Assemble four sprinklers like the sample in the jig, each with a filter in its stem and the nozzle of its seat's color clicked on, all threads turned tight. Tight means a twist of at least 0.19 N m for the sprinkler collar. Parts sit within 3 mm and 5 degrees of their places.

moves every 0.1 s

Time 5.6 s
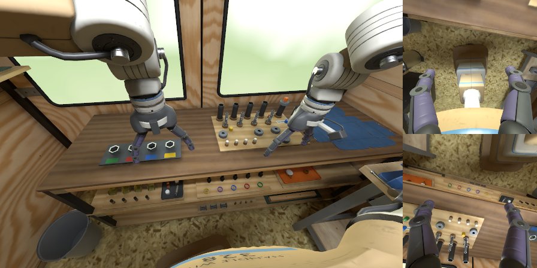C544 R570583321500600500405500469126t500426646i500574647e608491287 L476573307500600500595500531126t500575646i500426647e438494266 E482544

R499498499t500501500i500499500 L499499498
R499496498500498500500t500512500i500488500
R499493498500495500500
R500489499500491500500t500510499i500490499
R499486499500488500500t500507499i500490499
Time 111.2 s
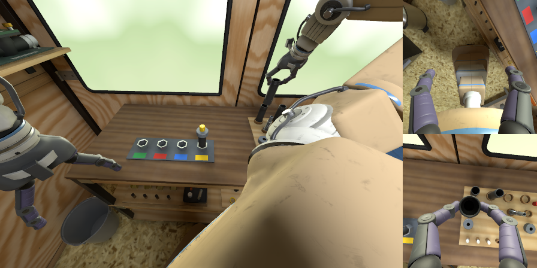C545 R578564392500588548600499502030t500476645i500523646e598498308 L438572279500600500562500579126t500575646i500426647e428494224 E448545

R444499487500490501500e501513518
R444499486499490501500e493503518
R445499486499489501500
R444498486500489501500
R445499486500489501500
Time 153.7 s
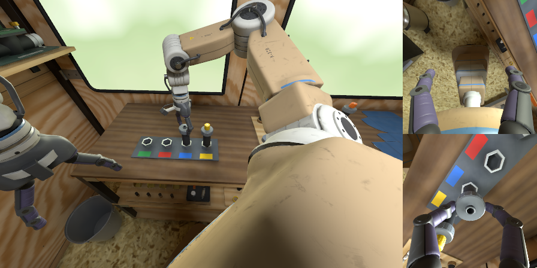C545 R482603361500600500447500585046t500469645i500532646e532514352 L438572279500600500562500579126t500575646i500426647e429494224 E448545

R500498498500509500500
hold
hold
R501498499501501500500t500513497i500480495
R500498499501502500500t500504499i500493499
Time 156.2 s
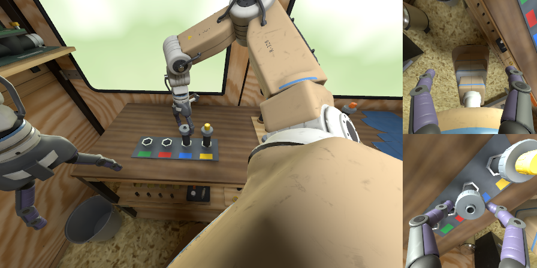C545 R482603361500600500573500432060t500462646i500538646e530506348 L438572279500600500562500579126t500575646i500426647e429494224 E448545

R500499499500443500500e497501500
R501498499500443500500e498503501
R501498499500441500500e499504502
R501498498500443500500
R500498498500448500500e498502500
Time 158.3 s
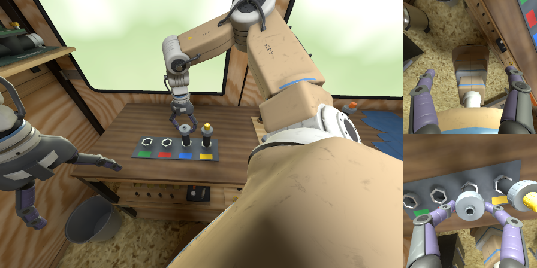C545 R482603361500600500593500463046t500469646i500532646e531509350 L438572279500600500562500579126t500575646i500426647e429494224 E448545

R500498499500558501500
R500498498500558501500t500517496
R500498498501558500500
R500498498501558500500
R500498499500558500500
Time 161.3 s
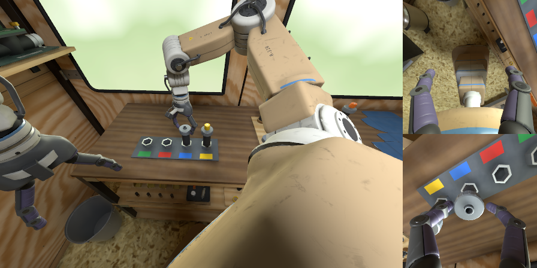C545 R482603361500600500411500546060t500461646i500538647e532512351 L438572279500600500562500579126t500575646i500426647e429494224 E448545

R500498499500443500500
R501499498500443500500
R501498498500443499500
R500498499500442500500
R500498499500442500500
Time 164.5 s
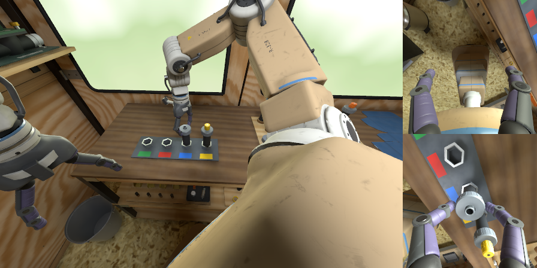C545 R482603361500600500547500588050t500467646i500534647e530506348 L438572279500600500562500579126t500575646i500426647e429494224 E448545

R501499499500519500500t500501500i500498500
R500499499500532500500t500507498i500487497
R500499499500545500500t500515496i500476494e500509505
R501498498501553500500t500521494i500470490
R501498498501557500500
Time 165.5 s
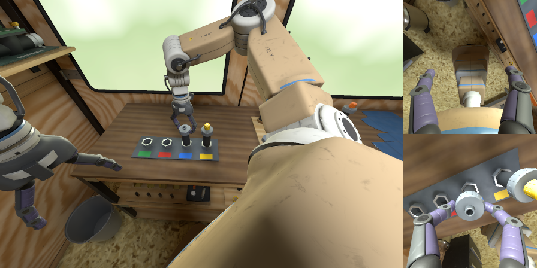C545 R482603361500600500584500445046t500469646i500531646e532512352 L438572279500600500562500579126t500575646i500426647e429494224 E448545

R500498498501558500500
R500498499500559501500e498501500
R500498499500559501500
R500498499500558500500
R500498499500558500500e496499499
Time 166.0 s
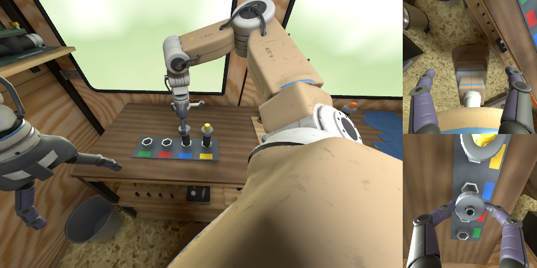C545 R482603361500600500495500400046t500469646i500531646e532513352 L438572279500600500562500579126t500575646i500426647e429494224 E448545

R500498498501559500500
R500498498501557500500
R500498499500558500500e498499499
R501498499500558500500
R501498499501558500500
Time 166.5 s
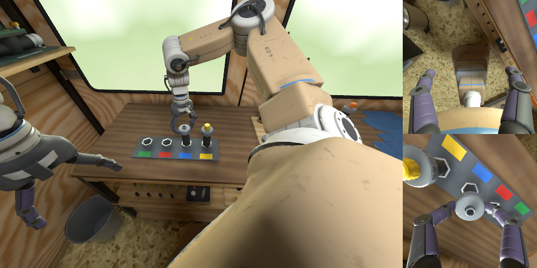C545 R482603361500600500411500454046t500469646i500531646e532512352 L438572279500600500562500579126t500575646i500426647e429494224 E448545

R500499498501558501500e499500500
R500499499500558501500
R500498499500550500500
R500498499500542500500e498501500
R500498498500526500500
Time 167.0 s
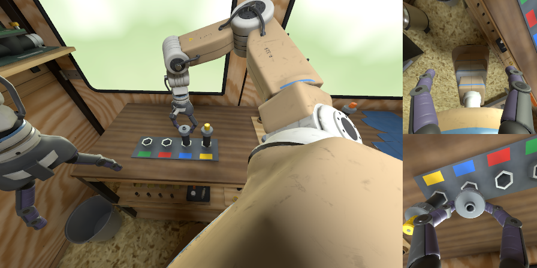C545 R483604362501600500409500542045t500468646i500530646e532513352 L438572279500600500562500579126t500575646i500426647e429494224 E448545

R499498496
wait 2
Rt500516496i500478494
Rt500506499i500492499
R499497497t500499500i500501500
Rt500497500i500503500
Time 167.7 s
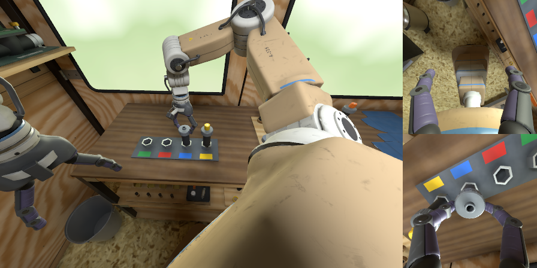C545 R482603361501600500413500550048t500467646i500532647e532513352 L438572279500600500562500579126t500575646i500426647e428494224 E448545

Rt500495500i500504500
Rt500492500i500507500
Rt500494500
Rt500498500i500504500
hold
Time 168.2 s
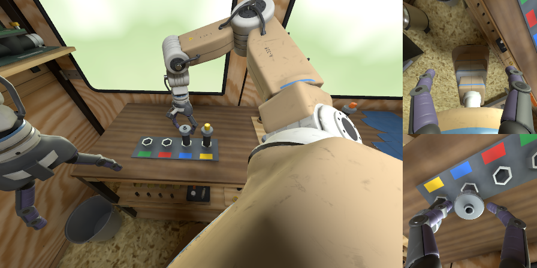C545 R482603361500600500414500550063t500460646i500539647e532513352 L438572279500600500562500579126t500575646i500426647e429494224 E448545

hold
R500495498
R500486498
R502476498
R511465497500497500500e512479492
R523461496500494500500e523474490
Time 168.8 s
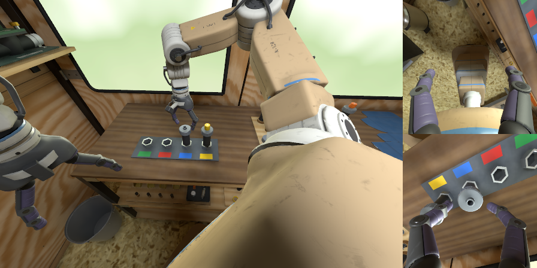C545 R484595361500600500413500549063t500460646i500539647e535507350 L438572279500600500562500579126t500575646i500426647e429494224 E448545

R539470495500490500500e537479491
R552484495500487499500e546485491
R558494494500486499500e550493491
R558497493500485499500e550496488
R559498492500485499500e550497484
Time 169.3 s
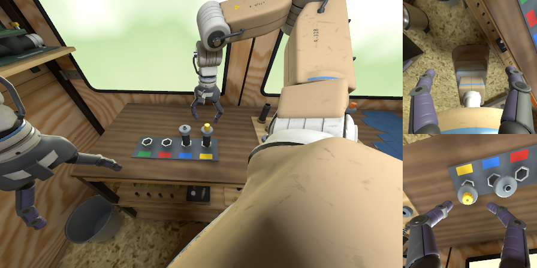C545 R509587359499600501404499528063t500460646i500539647e560501345 L438572279500600500562500579126t500575646i500426647e429494224 E448545

R559498493499485499500e547496479
R560499493499484499500e545494473
R559499493500484498500e539492468
R559498492500485498500e538495466
R560498492500485498500e536499465
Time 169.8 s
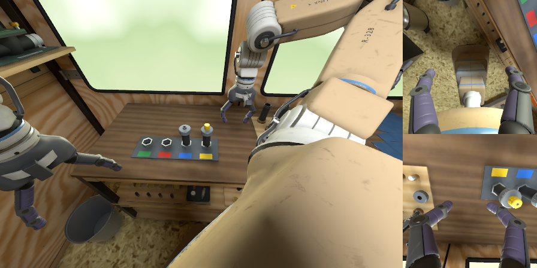C545 R538586356499600500400499501063t500460646i500540647e584499330 L438572279500600500562500579126t500575646i500426647e428494224 E448545

R560498493500485499500e532499464
R559499493500485499500
R559498493500485499500e523501465
R560498493500485498500e519503467
R560498493500484498500
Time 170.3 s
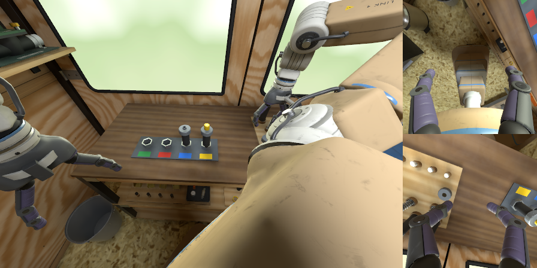C545 R568587353499600500403499474063t500460646i500540647e599500310 L438572279500600500562500579126t500575646i500426647e428494224 E448545

R560498493500484498500
R560498493500485499500
R560499493501485499500
R559504494501485499500
R556511494501486498500
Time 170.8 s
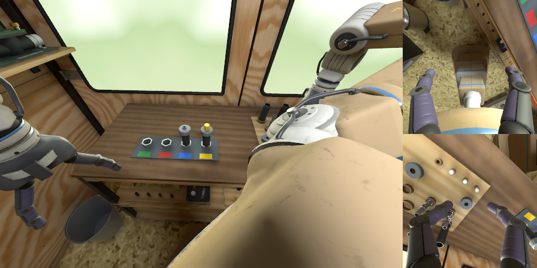C545 R598588350498600500414499448063t500460646i500540647e603500298 L438572279500600500562500579126t500575646i500426647e428494224 E448545

R546526495500488498500
R535540495500491498500
R522548497501495498500
R513550498501497498500e510525512
R506540498e506520513
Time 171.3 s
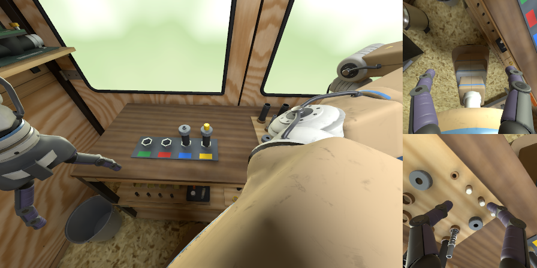C545 R614608349499600500423499437063t500460646i500540647e608510301 L437572279500600500562500579126t500575646i500426647e428494224 E448545

R502529499
R501513499
hold
hold
R500499499
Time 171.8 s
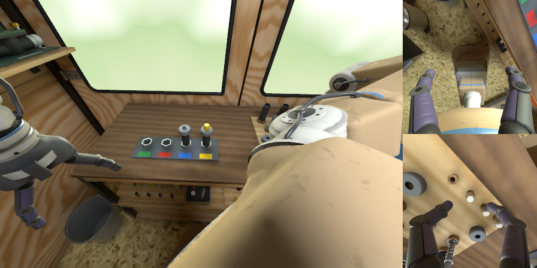C545 R614616349500600500423500436063t500460646i500540647e609514304 L437572279500600500562500579126t500575646i500426647e428494224 E448545

R500500499t500506500i500494500
R500507498t500512500i500488500
R501514497t500512500i500488500
R500517497500501500500t500512500i500488500
R500514497t500503499i500496499
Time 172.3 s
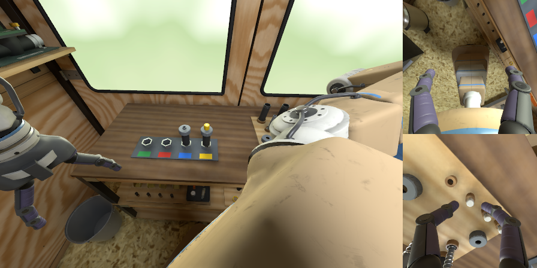C545 R615622348500600500422500437038t500473646i500528647e609517305 L437572279500600500562500579126t500575646i500426647e428494224 E448545

R500508498t500509498i500487497
Rt500502499i500497499
Rt500509498i500488497
R500498499t500500501i500501501
Rt500504499i500493498
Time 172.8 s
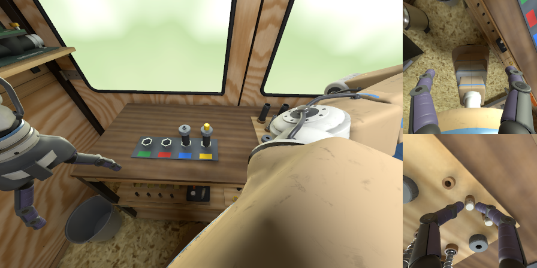C545 R614624348500600500422500437020t500481645i500517645e610518306 L437572279500600500562500579126t500575646i500426647e428494224 E448545

Rt500497502i500504502
R500499499t500498501
hold
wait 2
Rt500505500i500496500
hold
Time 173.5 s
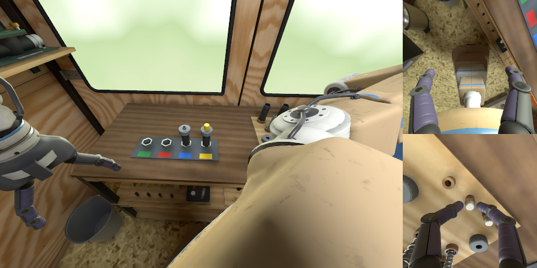C545 R614624349500600500422500437020t500482646i500519646e610518306 L437572279500600500562500579126t500575646i500426647e428494224 E448545

R500498499i500496500
Rt500505500i500496500
Ri500496500
Rt500504500i500496500
Rt500502499i500496499
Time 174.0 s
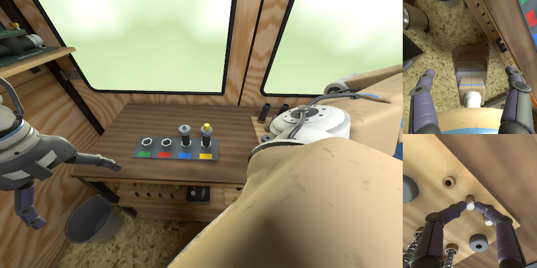C545 R614624349500600500422500437012t500486646i500515647e610518306 L437572279500600500562500579126t500575646i500426647e428494224 E448545

Rt500505497i500491496
Rt500508496i500486494
Rt500509496i500486494
R500492499
R500481499
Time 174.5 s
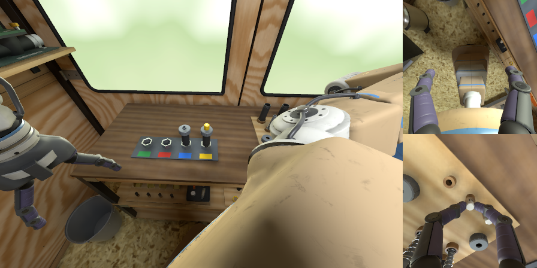C545 R614622349500600500422500437010t500487645i500514646e610518305 L437572279500600500562500579126t500575646i500426647e428494224 E448545

R500466498
R499454499
R496445499500499500500
R490444500500497501500
R480448501500495501500
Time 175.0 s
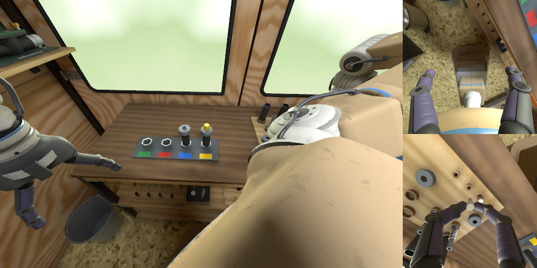C545 R612598349501600501424501435010t500487645i500514646e605504299 L437572279500600500562500579126t500575646i500426647e428494224 E448545

R468454502499491501500e486477496
R457464503499488500500e491487500
R449473504499487501500e496495505
R445482504500486501500e495497511
R444489504500485501500
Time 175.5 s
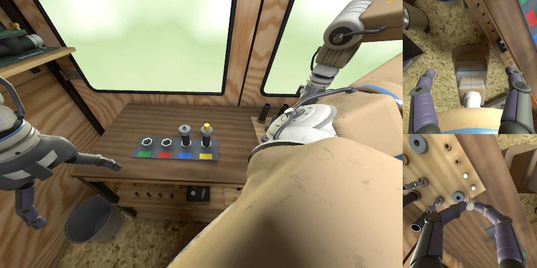C545 R588583351501600501440501420010t500487645i500514646e600496299 L437572279500600500562500579126t500575646i500426647e428494224 E448545

R443494504499484501500
R441497504499484501500
R441499504500485501500
R443499504500485502500
R442499504500485502500
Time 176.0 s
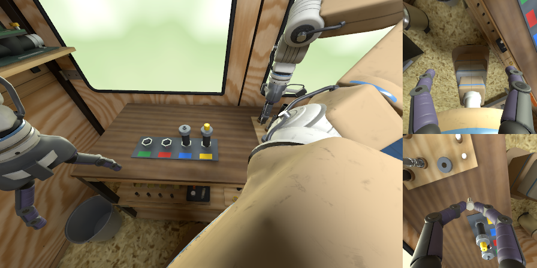C545 R558582354501600500464501407010t500487645i500514646e594495313 L438572279500600500562500579126t500575646i500426647e428494224 E448545

R441499505500484501500
R442499504500484501500
R442499504499485502500
R442499504499485502500
R442499504500485501500
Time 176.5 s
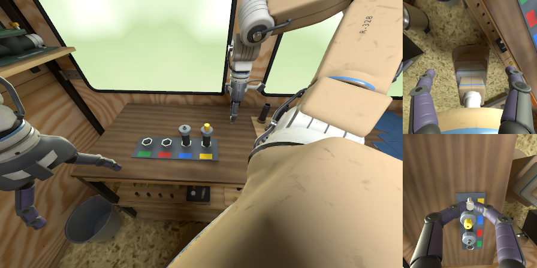C545 R529583357502600499491500400010t500487645i500514646e576493331 L438572279500600500562500579126t500575646i500426647e428494224 E448545

R442499504501485501500
R441499504500484502500e450498519
R441498505500484502500e452506520
R442498505500485502500e453512519
R443499505500485502500e452514516
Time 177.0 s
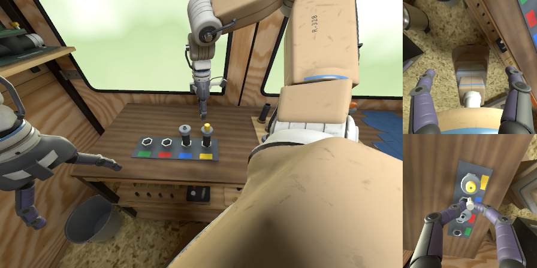C545 R499582360501600499518499402010t500487645i500514646e550492340 L438572279500600500562500579126t500575646i500426647e429494224 E448545

R444499504500485502500e451515512
R454503503501488501500e459516510
R470510501501492501500e472516509
R486511500
R496506500
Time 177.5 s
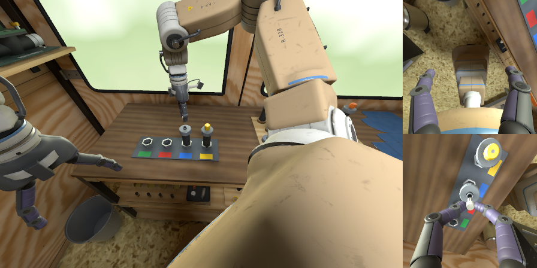C545 R483587361501600500533499406010t500487645i500514646e533499345 L438572279500600500562500579126t500575646i500426647e429494224 E448545

R499500499500499501500
hold
hold
hold
R501505498
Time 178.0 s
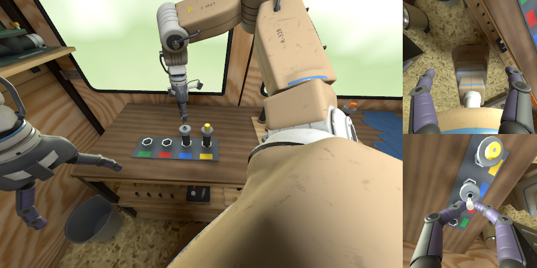C545 R482587361500600499534499406010t500487645i500514646e532499345 L438572279500600500562500579126t500575646i500426647e429494224 E448545

R501512498
R500514498
R500512498
R501512498
R501513498
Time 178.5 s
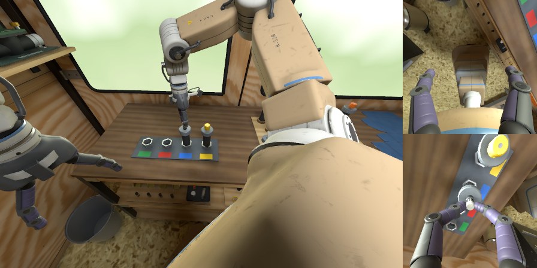C545 R482595361501600499534499406010t500487645i500514646e532503347 L438572279500600500562500579126t500575646i500426647e429494224 E448545

R500512499
R500510499
R500505499
hold
R501499498
hold
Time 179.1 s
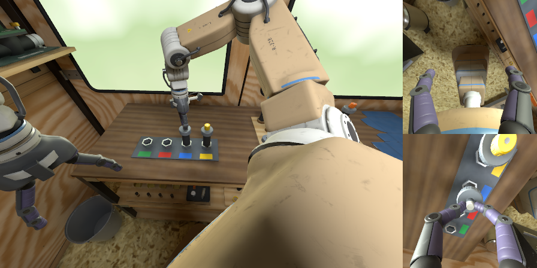C545 R482598361500600499534499406010t500487645i500514646e531505348 L438572279500600500562500579126t500575646i500426647e429494224 E448545

Rt500506498i500490497
Rt500502499i500497499
R500498499t500499500i500501500
Rt500497500i500503500
R501496498t500495500i500505500
R501487498t500483500i500516500
